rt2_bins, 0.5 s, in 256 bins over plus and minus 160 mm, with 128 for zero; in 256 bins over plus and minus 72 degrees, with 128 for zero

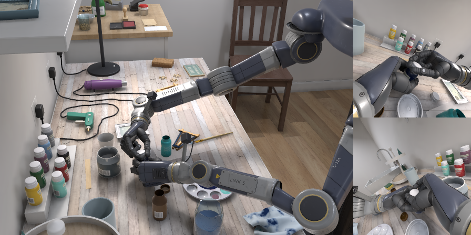R 643 -8 98, -36 85 -37, 86 46 21, 0, tips 26 42 121, 17 60 123, 7 45 59, -10 43 56, -22 41 51. L 652 -32 57, 26 -86 -44, -96 -25 -9, 1, tips 22 -37 121, 23 -56 123, 4 -51 122, -10 -44 54, -22 -41 50. Camera 693 847 768, -14 -84 -53, -99 16 2

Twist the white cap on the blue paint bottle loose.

0 126 127 127 132 126 131 255 131 130 127 129 127 129 128 128 128 128 128 128 128 128 128 128 128 128 129 126 127 255 130 128 127 128 128 128 128 128 128 128 128 128 128 128 128
